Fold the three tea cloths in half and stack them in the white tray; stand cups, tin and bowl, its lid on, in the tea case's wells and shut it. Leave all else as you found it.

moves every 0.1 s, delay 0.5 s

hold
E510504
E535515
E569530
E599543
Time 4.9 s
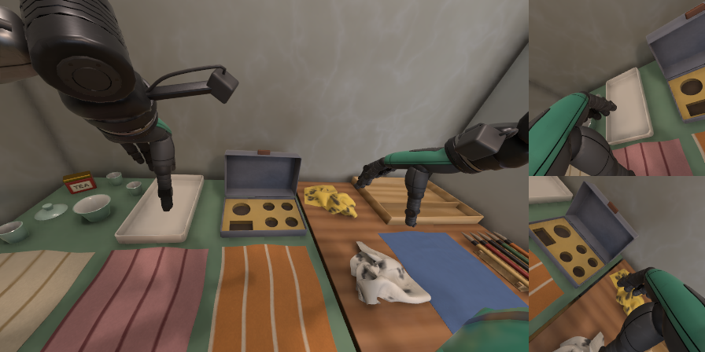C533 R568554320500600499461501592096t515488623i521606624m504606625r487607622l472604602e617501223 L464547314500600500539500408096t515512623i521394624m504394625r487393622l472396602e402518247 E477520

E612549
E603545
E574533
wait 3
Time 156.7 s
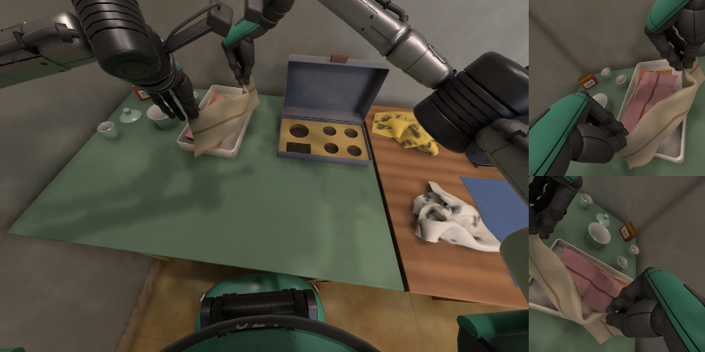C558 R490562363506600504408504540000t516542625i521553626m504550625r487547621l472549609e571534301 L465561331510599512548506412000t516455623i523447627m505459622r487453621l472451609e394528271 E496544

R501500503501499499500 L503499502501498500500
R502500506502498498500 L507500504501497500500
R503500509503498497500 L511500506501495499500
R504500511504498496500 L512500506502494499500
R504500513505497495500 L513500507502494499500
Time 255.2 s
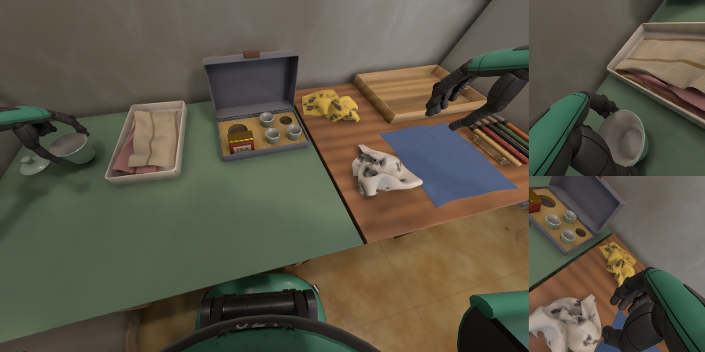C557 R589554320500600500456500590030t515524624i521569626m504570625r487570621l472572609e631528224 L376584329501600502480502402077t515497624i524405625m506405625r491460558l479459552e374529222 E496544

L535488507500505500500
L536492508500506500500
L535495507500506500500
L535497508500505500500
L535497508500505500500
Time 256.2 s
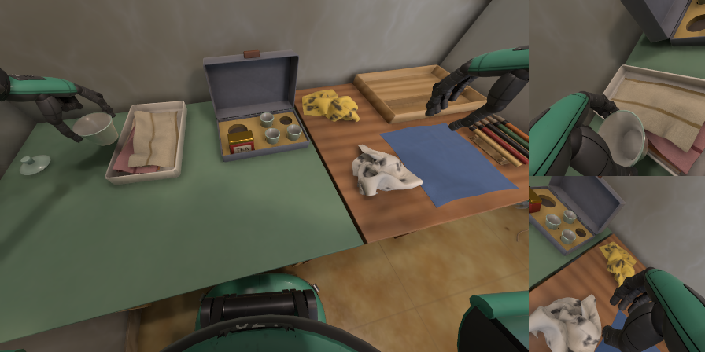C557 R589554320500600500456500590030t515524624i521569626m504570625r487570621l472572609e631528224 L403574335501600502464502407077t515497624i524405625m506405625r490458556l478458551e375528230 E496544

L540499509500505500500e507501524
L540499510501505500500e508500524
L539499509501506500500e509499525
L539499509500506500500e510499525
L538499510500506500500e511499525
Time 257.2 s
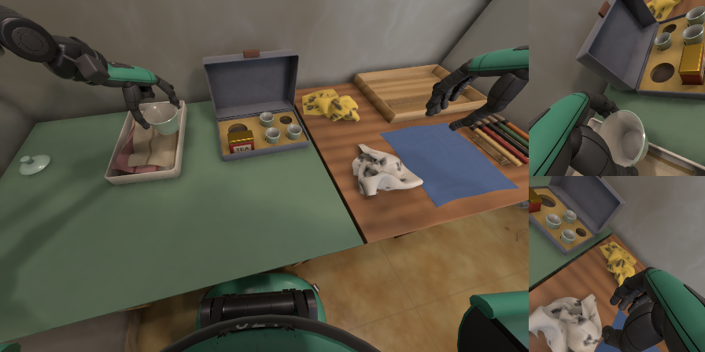C557 R589554320500600500456500590030t515524624i521569626m504570625r487570621l472572609e631528224 L443573345501600501446502416077t515497624i524405625m506405625r490458556l478458551e382527253 E496544

L533502509501504500500
L531502509500504500500e518498521
L530502508500504500500e518497520
L528502508500503500500
L525505507501502500500
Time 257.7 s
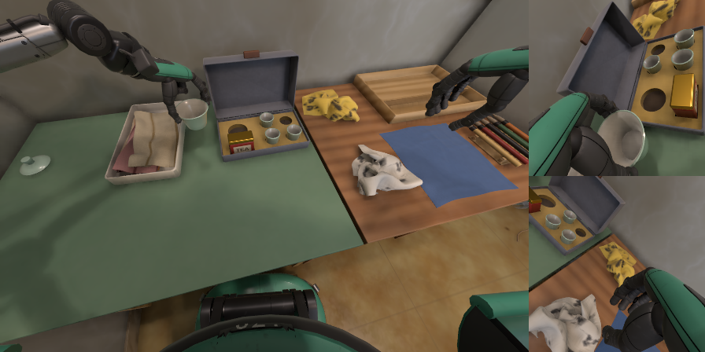C557 R589554320500600500456500590030t515524624i521569626m504570625r487570621l472572609e631528224 L460573350501600501440502420077t515497624i524405625m506405625r490458556l478458551e389527266 E496544

L523506507501502500500
L521508506
L519509505500501500500
L516510505
L511507503
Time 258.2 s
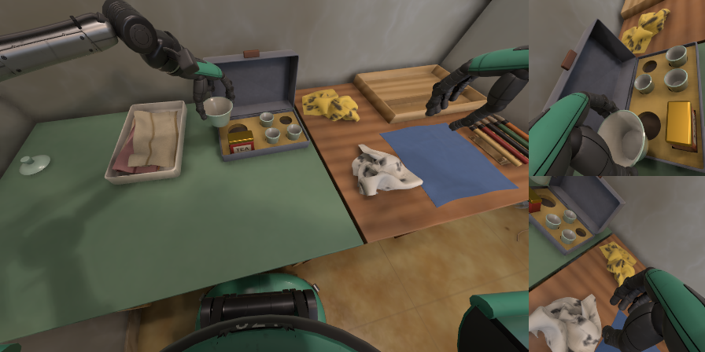C557 R589554320500600500456500590030t515524624i521569626m504570625r487570621l472572609e631528224 L474575354501600501436502423077t515497624i524405625m506405625r490458556l478458551e398527275 E496544

L505503501t502487500i499509501r500499499
hold
hold
hold
L500503500
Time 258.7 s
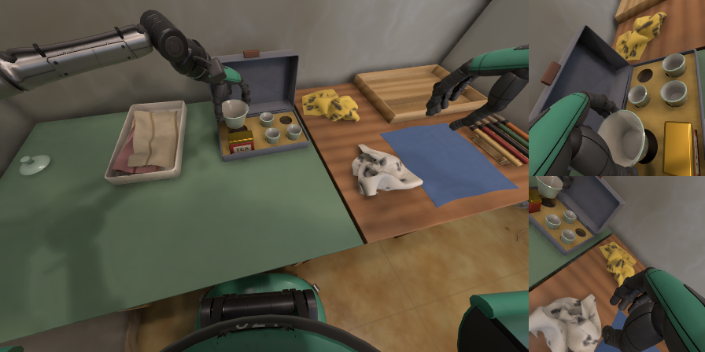C557 R589554320500600500456500590030t515524624i521569626m504570625r487570621l472572609e631528224 L483579357501600501435501424077t515497624i524405625m506405625r490458556l478458551e404529280 E496544

L500508500
L500511500
L500512500t499487500m501506500
L500512500
L499511500e500502500
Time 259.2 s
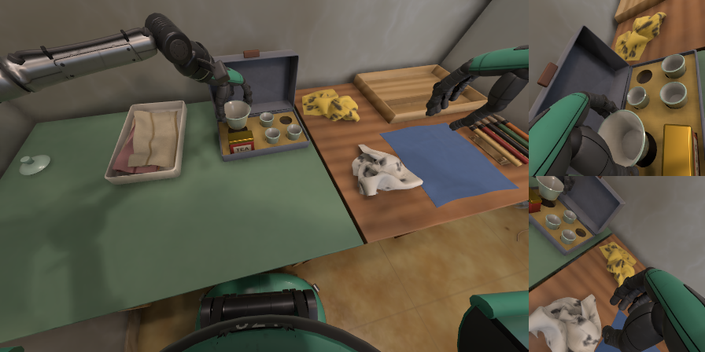C557 R589554320500600500456500590030t515524624i521569626m504570625r487570621l472572609e631528224 L483580357501600501435502424077t516497624i523405625m506405625r490457556l478458551e404529281 E496544

L499509500
L500507500
L500506499
L500504499
L500503500
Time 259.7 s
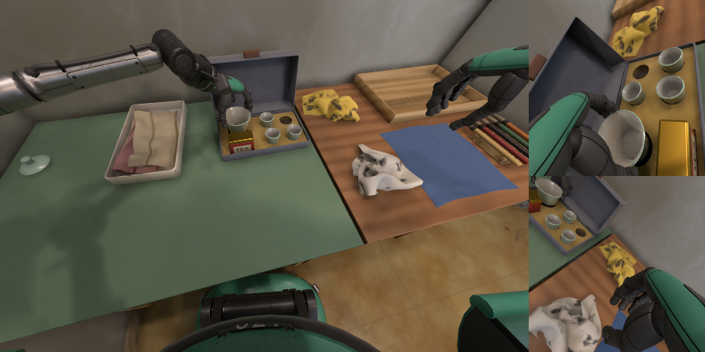C557 R589554320500600500456500590030t515524624i521569626m504570625r487570621l472572609e631528224 L483586357501600501435502424077t515497624i524405625m506406625r490457556l478458551e405532281 E496544

L500502500
hold
hold
hold
Lt501493501i500504501m500503500
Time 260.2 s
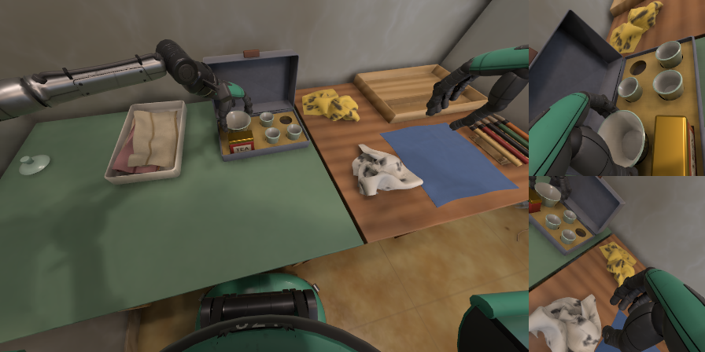C557 R589554320500600500456500590030t515524624i521569626m504570625r487570621l472572609e631528224 L483589357501600501435502424077t515497624i524405625m506406625r490457556l478458551e405533281 E496544

Lt499500500i500501500m500501500
Lt500501500i500499500m500499500
Lt500501500i500498500m500498500
Lt500501500i500497500m500497500
Lt500502500i500497500m500497500
Lt500510500i500493500m500492500r500500503l500501502
L500500500500501500500t501512499i500493499m500491500r500501503l500502505
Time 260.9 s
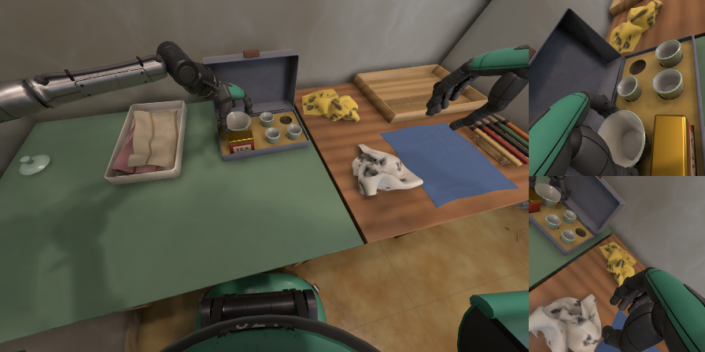C557 R589554320500600500456500590030t515524624i521569626m504570625r487570621l472572609e631528224 L483589357501600501435502424079t514499624i524405625m506405625r490457556l478458551e405533281 E496544

Lr500502507l500501504
Lr500501504
Lr500501503l500500502
Lr500500502
hold
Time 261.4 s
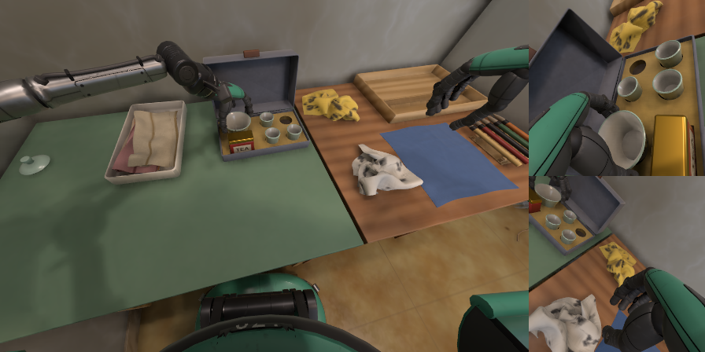C557 R589554320500600500456500590030t515524624i521569626m504570625r487570621l472572609e631528224 L483589357501600501435502424093t514506624i524397625m506398626r490458557l478459552e405533281 E496544

Lr500500502l501500502
Lr500500502
Lr500500502
Ll500500501
L500498500l500501501
L500489500
L500480499
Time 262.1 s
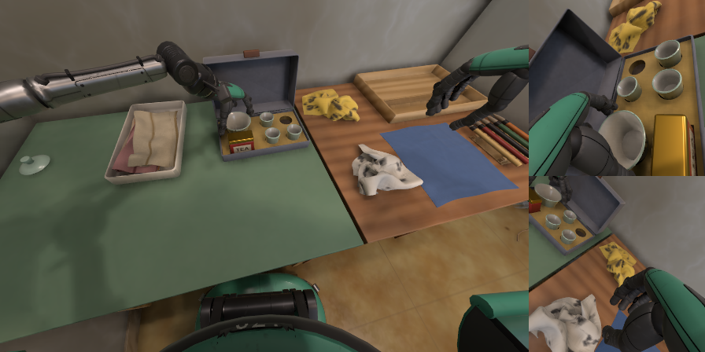C557 R589554320500600500456500590030t515524624i521569626m504570625r487570621l472572609e631528224 L483589357501600501434502425096t515512623i524395624m506394625r490459565l479460559e405533281 E496544

L499477499500499500500
L497480499500498500500
L492483497500498500500
L486485494500497500500e488491491
L479487491500497500500e484491487
L477490490500497500500
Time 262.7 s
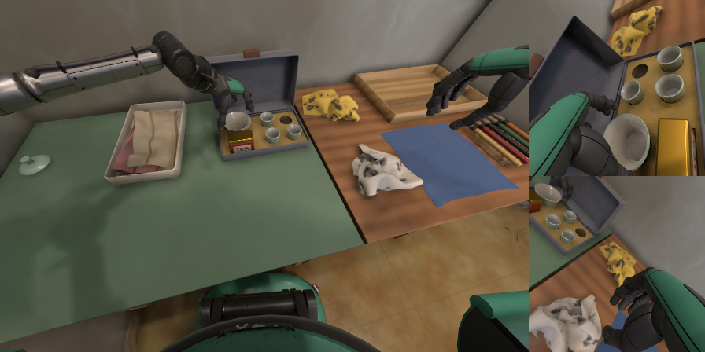C557 R589554320500600500456500590030t515524624i521569626m504570625r487570621l472572609e631528224 L483583357501600501434502425096t515512623i524395624m506394625r490459566l478461560e404531280 E496544

L483494493
hold
hold
hold
hold
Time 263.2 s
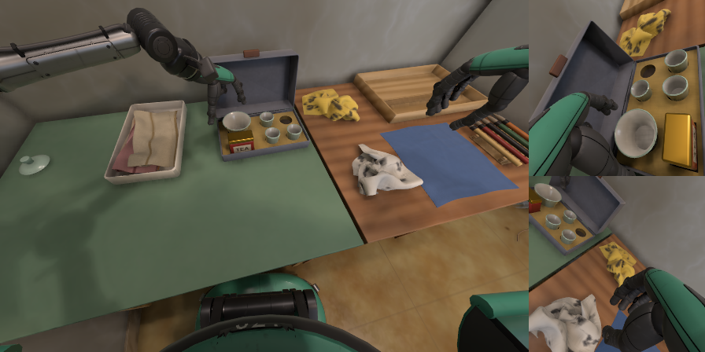C557 R589554320500600500456500590030t515524624i521569626m504570625r487570621l472572609e631528224 L475577354501600502438502422096t515512623i524395624m506394625r490459566l478461560e398527276 E496544

L490498497500498500500t500495501i500509501m500506500
L480496494500497500500t500489501i500515501m500511500
L472495492500495500500t500489501i500514501m500512500
L470496491500495500500t500487500i500512500m500512500
L466497490499494500500t500488500i500512500m500512500
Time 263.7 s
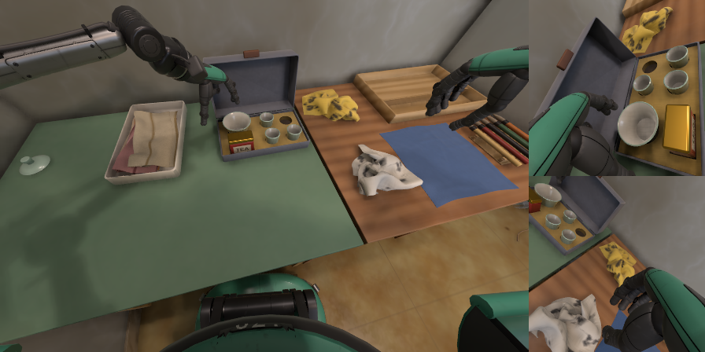C557 R589554320500600500456500590030t515524624i521569626m504570625r487570621l472572609e631528224 L474576353501600502438502421096t515512623i524395624m506394625r490459566l478461560e397527274 E496544

L464497489499494500500t500487500i500511500m500512500
L461497489500493500500t500487500i500512500m500512500e481497472
L458497489500493500500t500488500i500505500m500512500e482496471
L456498489500492500500i500505500m500505500
L454500489499490500500t500498500m500505500
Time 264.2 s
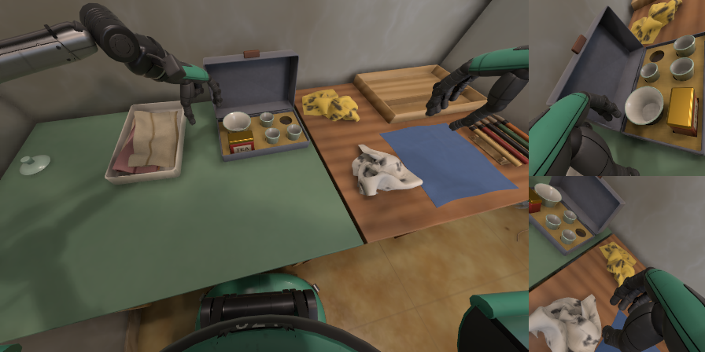C557 R589554320500600500456500590030t515524624i521569626m504570625r487570621l472572609e631528224 L461575350501600502445502417068t515496624i524415626m506410625r490459566l478461560e389527266 E496544

L452500489500489500500t500502500i500501500m500501500
L450501489500488500500t500497499i499503499m500504499
L449502489500488500500t500499500i500501500m500501500
L448502489499487500500t500497500i500502500m500502500
L447502489499487501500t500494500i500503500m500503500r500500498l500500498
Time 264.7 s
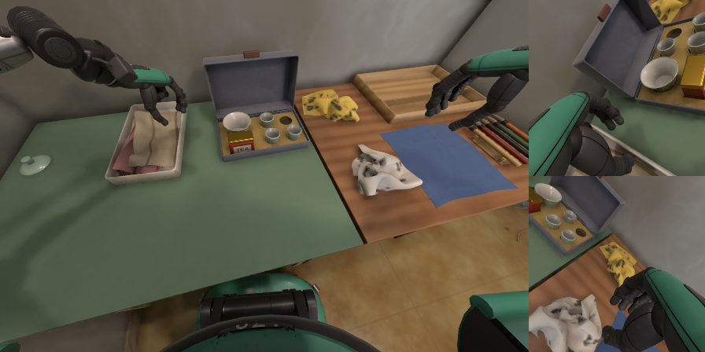C557 R589554320500600500456500590030t515524624i521569626m504570625r487570621l472572609e631528224 L440574344501600502457502410041t515481624i524426626m506424625r490459566l478461560e381527251 E496544

L447503490500487501500t500499500i500499500m500499500r500500501l501500500
L447504490500488500500m500499500
L447505490500488500500l500500501
L447505490500487500500
L447505491500487501500t500501500
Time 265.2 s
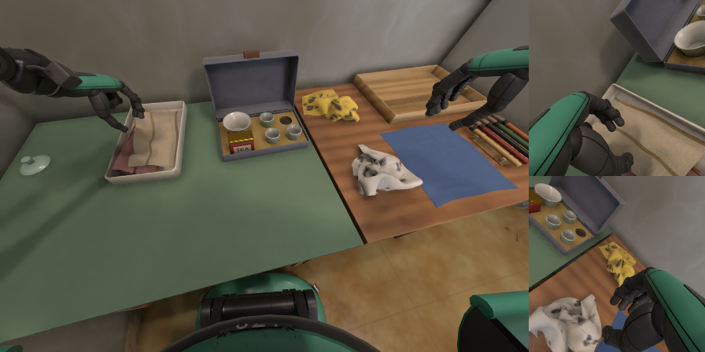C557 R589554320500600500456500590030t515524624i521569626m504570625r487570621l472572609e631528224 L414575339501600502477502403036t515479624i524429625m506428625r490459565l478461559e376528236 E496544

L449505491500487501500
L451506491500488500500
L452507491500488500500
L453507492500489500500
L456507492500490501500
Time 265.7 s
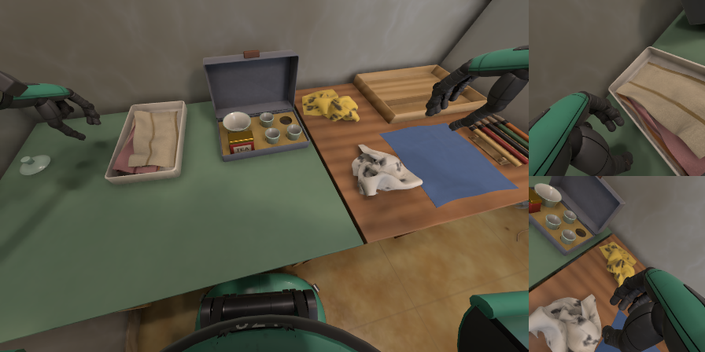C557 R589554320500600500456500590030t515524624i521569626m504570625r487570621l472572609e631528224 L387577334500600502499502400037t515479624i524427625m506427625r490459566l478461560e374528225 E496544

L459509493500492501500
L462511493500493500500
L464514494500494500500
L466515494500494500500
L469514495500495501500
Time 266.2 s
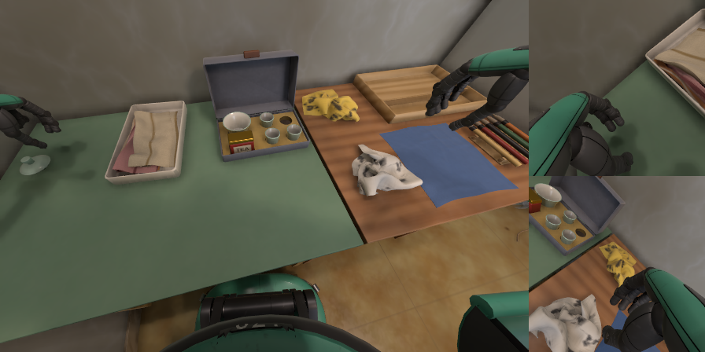C557 R589554320500600500456500590030t515524624i521569626m504570625r487570621l472572609e631528224 L364581330500600502518502402038t515479624i524427625m506427625r490459566l478461560e374528221 E496544

L473513495500495501500
L478511496500496501500
L486507498
hold
hold
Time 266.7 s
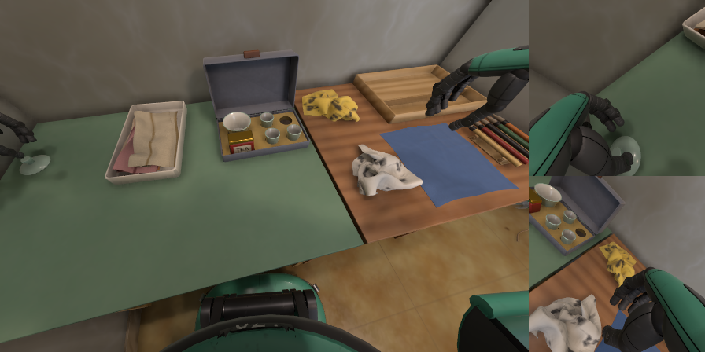C557 R589554320500600500456500590030t515524624i521569626m504570625r487570621l472572609e631528224 L346587327500600502529502404038t515479624i524427625m506427625r490459566l478461560e374529222 E496544

hold
hold
hold
L500502499
L500505499
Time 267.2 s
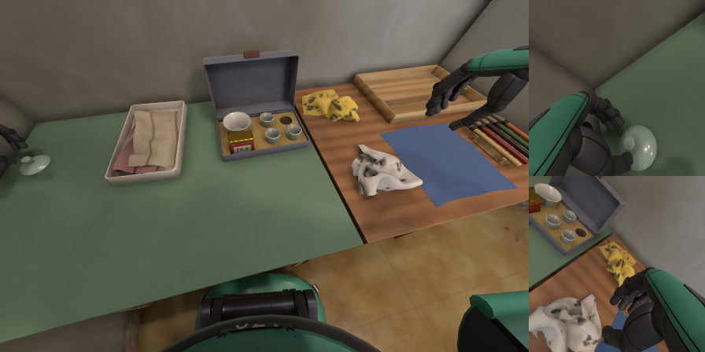C557 R589554320500600500456500590030t515524624i521569626m504570625r487570621l472572609e631528224 L340591326499600502532502405038t515479624i524427625m506427625r490459566l478461560e374529223 E496544

L500508499
L501509500
L501510500
L501510500
L500509499
L500507500
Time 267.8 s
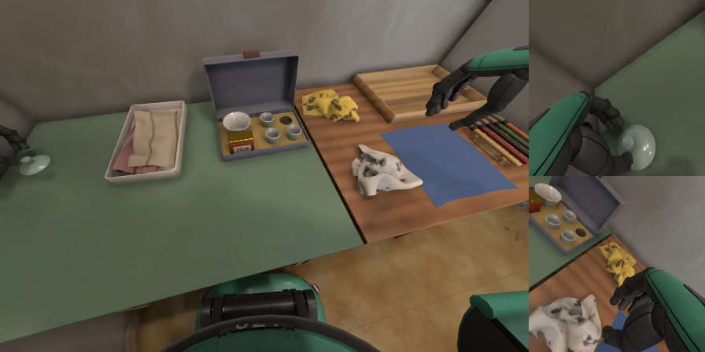C557 R589554320500600500456500590030t515524624i521569626m504570625r487570621l472572609e631528224 L340592326499600502532502405038t515479624i524427625m506427625r490459566l478461560e374529223 E496544

L500504500
hold
hold
hold
Lt500496500i500505500m500505500
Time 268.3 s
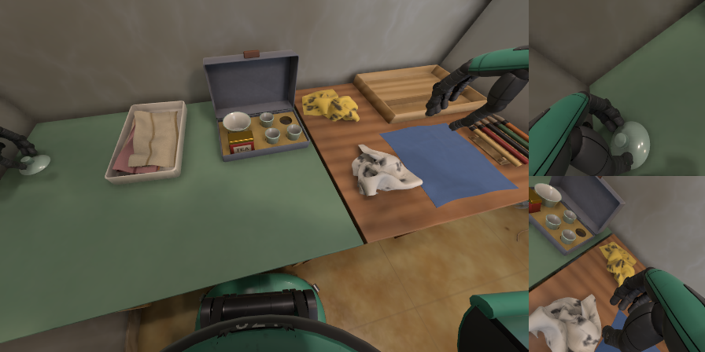C557 R589554320500600500456500590030t515524624i521569626m504570625r487570621l472572609e631528224 L340597326499600502532502405038t515479624i524427625m506427625r490459566l478461560e374530224 E496544

hold
Lt500496500i500505500m500505500
Lt500496500i500505500m500505500
Li500505500m500505500
Lt500497500i500505500m500505500
Lt500496500i500505500m500505500
Li500505500m500505500
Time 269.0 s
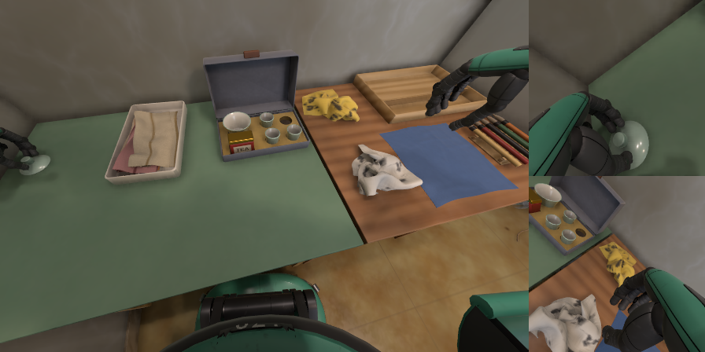C557 R589554320500600500456500590030t515524624i521569626m504570625r487570621l472572609e631528224 L340597326499600502532502405030t515476624i524431625m506431625r490459566l478461560e374530224 E496544

Lt500496500i500505500m500505500
Lt499499500i500505500m500503500
Lt499501500i500506500m500500499
Lt500498499i500501499m500502499
Lt501493499i499502499m500504499r500500499
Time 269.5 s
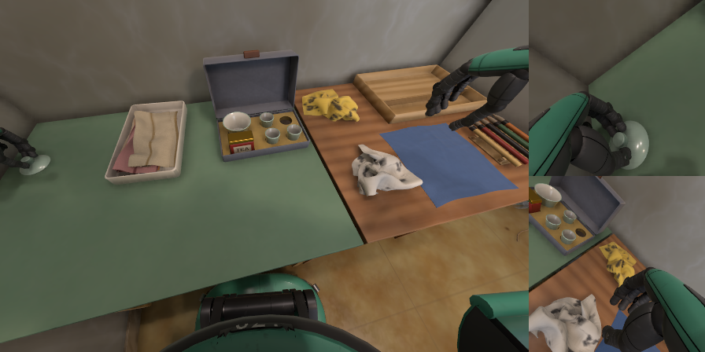C557 R589554320500600500456500590030t515524624i521569626m504570625r487570621l472572609e631528224 L340597326499600502532502405018t516472624i524438625m506438625r490459566l478461560e374530224 E496544

Lt501489497i499502498m500505498r500500497l501500497
Lt501490498i499503499
Li499504499r500500497
Lm500505498r500500497l501499497
hold
